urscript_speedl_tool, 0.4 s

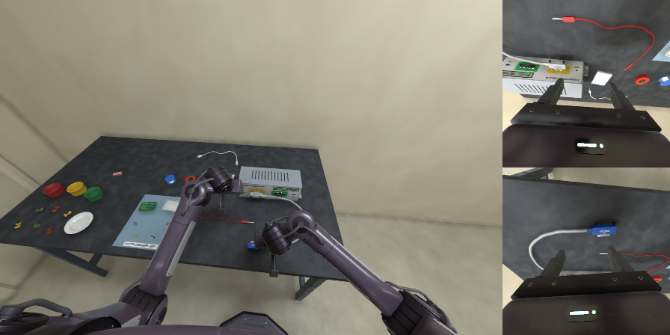R 63 661 275, -2 93 37, -100 0 -7, 82. L -85 573 438, 6 88 48, -99 0 11, 85. Base. Camera 764, 0 71 71, 100 0 0

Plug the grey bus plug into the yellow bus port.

speedl(in_tool([0.045, 0.100, 0.018, 0.02, -0.01, 0.06]), a=5) # right
rq_move(65) # right
speedl(in_tool([0.000, 0.001, 0.000, 0.00, 0.00, 0.00]), a=5) # left
rq_move(58) # left
set_base([0.000, 0.000, 0.000])
